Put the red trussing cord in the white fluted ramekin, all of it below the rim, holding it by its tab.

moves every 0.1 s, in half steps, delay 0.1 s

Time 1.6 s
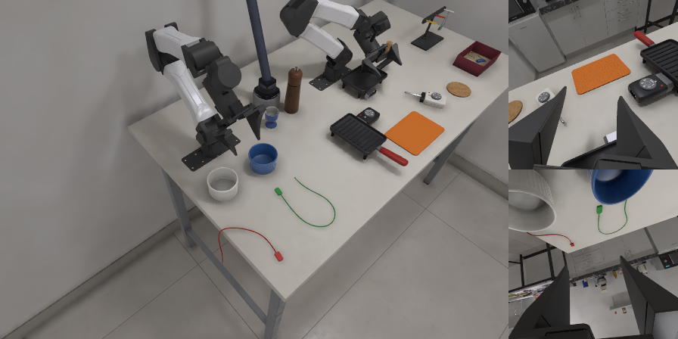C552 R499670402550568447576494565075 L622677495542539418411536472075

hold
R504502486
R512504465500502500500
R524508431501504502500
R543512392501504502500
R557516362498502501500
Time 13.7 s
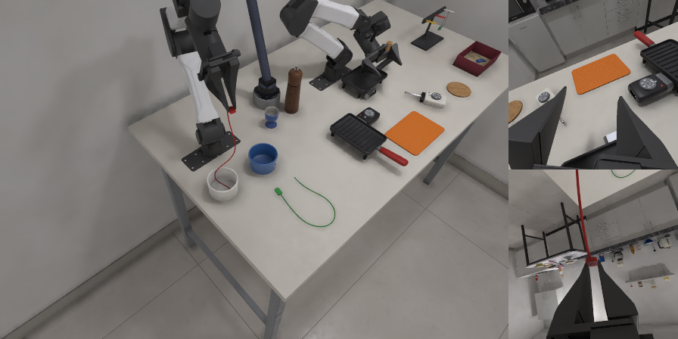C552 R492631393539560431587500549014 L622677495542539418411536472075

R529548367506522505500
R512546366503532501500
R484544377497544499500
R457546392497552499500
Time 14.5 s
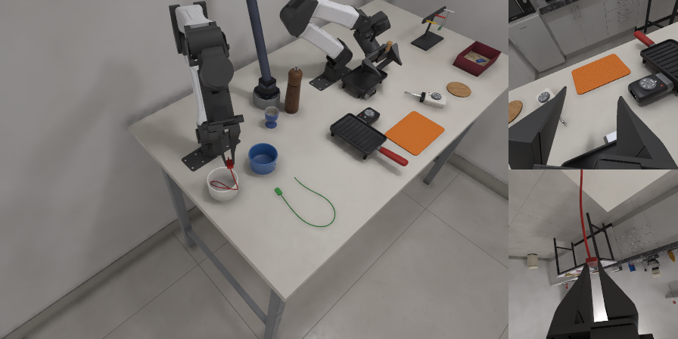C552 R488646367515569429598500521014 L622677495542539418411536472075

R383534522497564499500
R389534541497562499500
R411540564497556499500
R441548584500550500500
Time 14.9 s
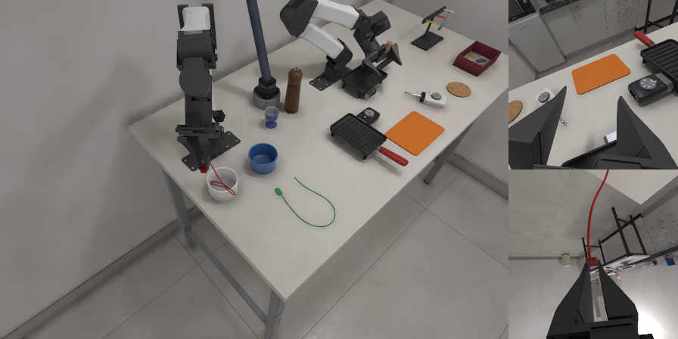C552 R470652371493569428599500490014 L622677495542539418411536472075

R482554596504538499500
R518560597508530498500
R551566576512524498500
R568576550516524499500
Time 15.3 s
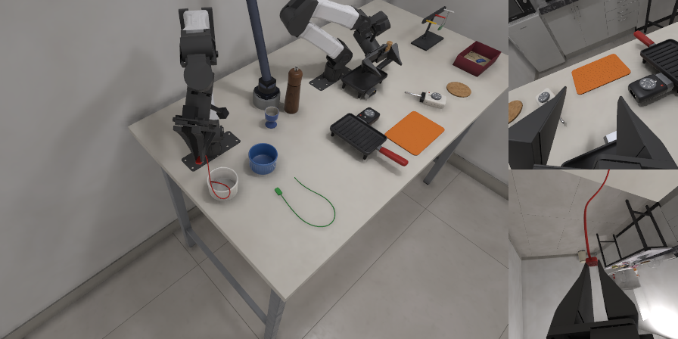C552 R471657382487569428598498480014 L622677495542539418411536472075

R560586525517534501500
R546592506517546501500
R518600492516550499500
R496600489514548498500
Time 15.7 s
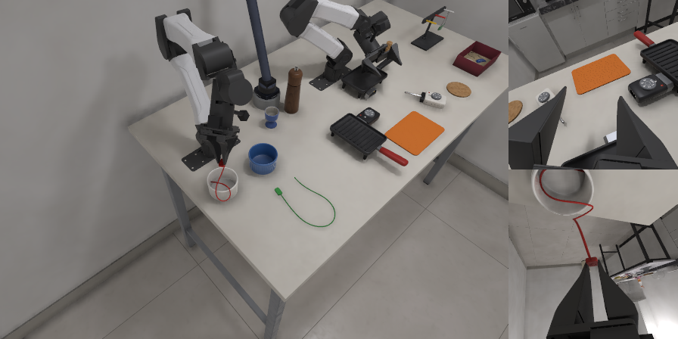C552 R483669386484576437597500475014 L622677495542539418411536472075

R483586499509538495500
R482566508504528492500
R488540508
hold
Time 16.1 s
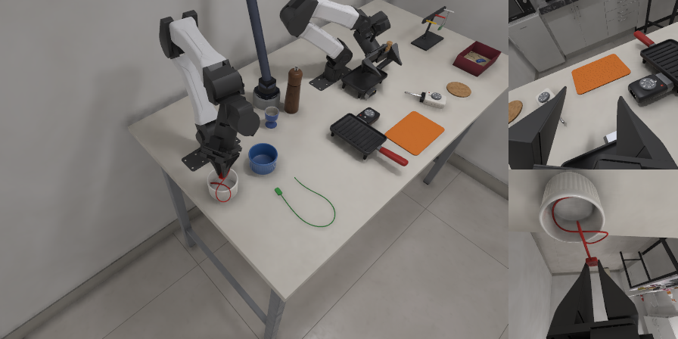C552 R480682388473581447591504459014 L622677495542539418411536472075

hold
hold
hold
R496484493493504498500
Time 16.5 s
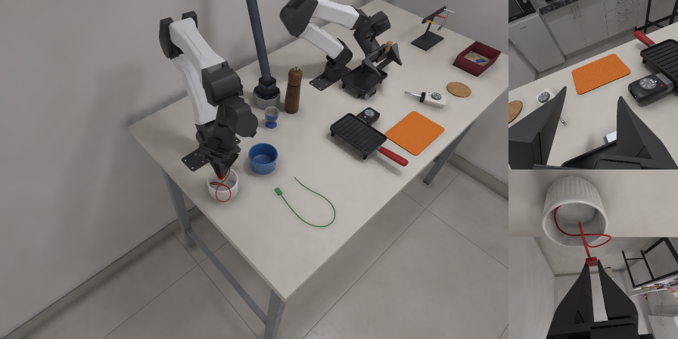C552 R480682388474580447591502458014 L622677495542539418411536472075

R490460488490502501500
R484424482484492503500
R479386475478478505500
R476366472475464508500
R474366479476452510500
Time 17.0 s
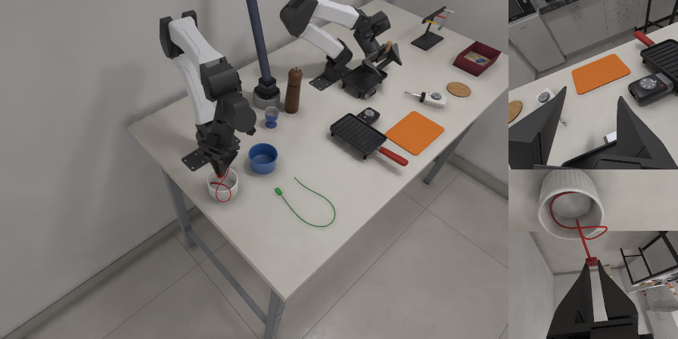C552 R480677386475578443591499459014 L622677495542539418411536472075

R479376486485442511500
R484384490491436511500
R490376488493432511500
R496368489490430509500
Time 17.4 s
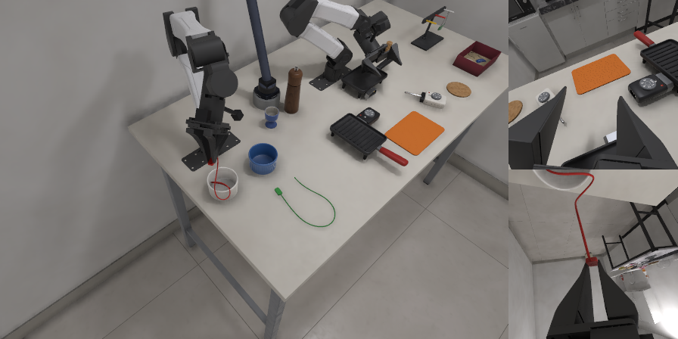C552 R475655381485568428597497477014 L622677495542539418411536472075

R503360489488436508500
R505356490483446505500
R510358493477458505500
R511366494474470504500
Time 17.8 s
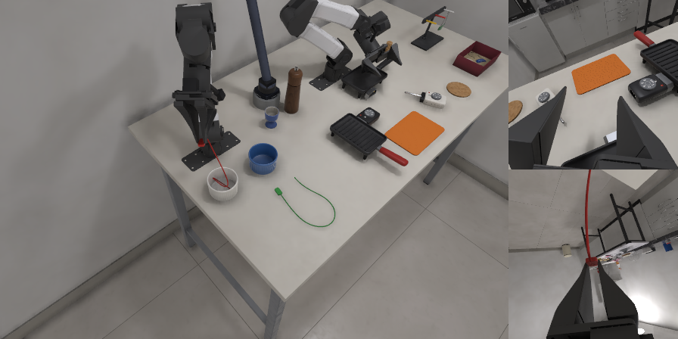C552 R473633377499560420600498498014 L622677495542539418411536472075

R510392499478480503500
R507418502484486501500
R504452505492492501500
R502480506498494501500
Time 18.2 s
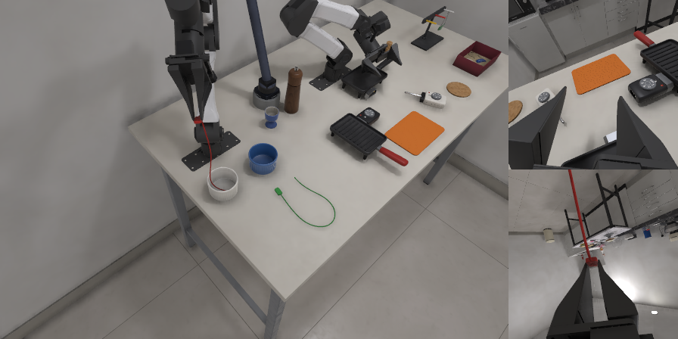C552 R474616375506548412600499506014 L622677495542539418411536472075

R502496508
hold
hold
hold
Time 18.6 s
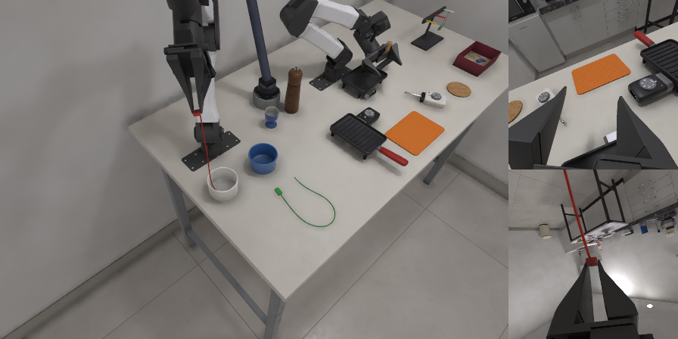C552 R474614376507547412600499507014 L622677495542539418411536472075

hold
hold
hold
hold
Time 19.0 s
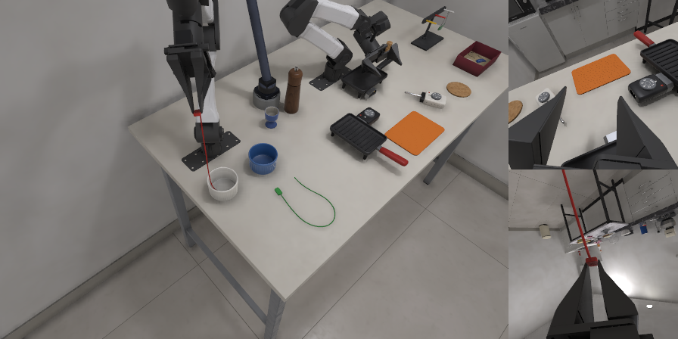C552 R474615376507547412600499508014 L622677495542539418411536472075

hold
hold
hold
R500510521505498503500
